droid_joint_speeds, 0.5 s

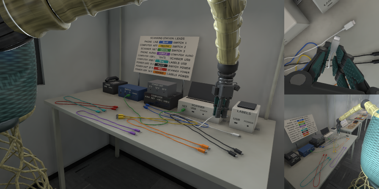R joints 119 48 24 80 -58 -54 58, 801 -559 879, 1 0 -100, -75 -66 -1, 16. Torso joints 682. Base. Camera -68 -806 1188, 73 62 -27, 66 -75 4

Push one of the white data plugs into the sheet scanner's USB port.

[-0.06, -0.08, 0.19, 0.16, -0.17, -0.01, -0.86, 1.00, -0.001, 0.000, 0.000, 0.000]
